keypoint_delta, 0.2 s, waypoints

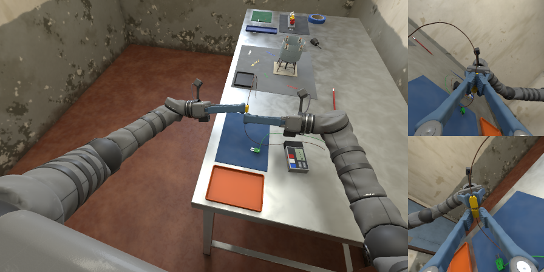R 150 511 510, -92 21 33, 39 61 69, 14. L 127 490 537, 96 -21 -20, -29 -56 -77, 0. Camera 1423, 0 76 65, 100 0 0

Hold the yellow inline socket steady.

R499497503504509507493491488 L501500499499501494501506501
